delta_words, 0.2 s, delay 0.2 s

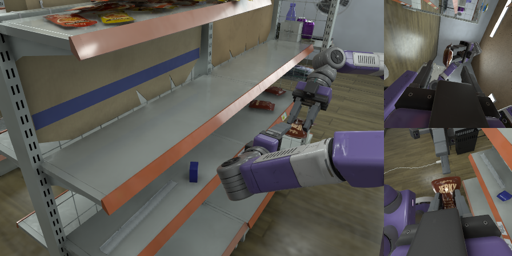R 299 404 736, -48 62 -62, -79 0 61, 35. L 229 405 649, 61 10 79, 6 -99 8, 70. Camera 730, 0 49 87, 100 -1 0

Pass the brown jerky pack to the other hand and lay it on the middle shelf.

R right 0 close 1 L right 28 down 5 away 35 tipaway 0
